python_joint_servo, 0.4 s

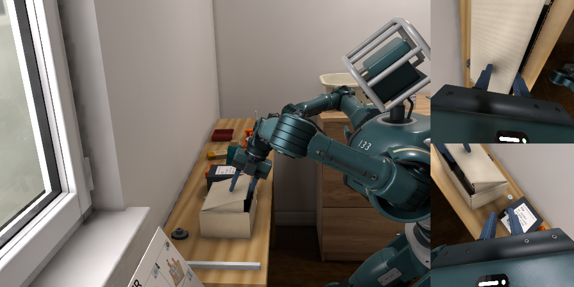R joints 129 81 -122 135 -103 40 -10, 443 -209 936, 66 46 -60, 75 -43 50, 26. L joints 121 15 -109 104 -87 70 -5, 468 5 912, 40 -2 -92, -92 2 -40, 42. Torso joints 246. Base. Camera 324 1243 1484, 16 -93 -32, -99 -14 -7
right.servo_j([2.252, 1.406, -2.135, 2.356, -1.804, 0.702, -0.181])
right.gripper.move(0.026)
left.servo_j([2.118, 0.264, -1.910, 1.809, -1.513, 1.229, -0.080])
left.gripper.move(0.042)
torso.move(0.246)
base.move(0.000, 0.000, 0.000)

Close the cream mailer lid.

right.servo_j([2.142, 1.617, -2.203, 2.295, -1.519, 0.414, -1.088])
left.servo_j([2.068, 0.258, -1.868, 1.714, -1.347, 1.302, -0.211])
left.gripper.move(0.080)
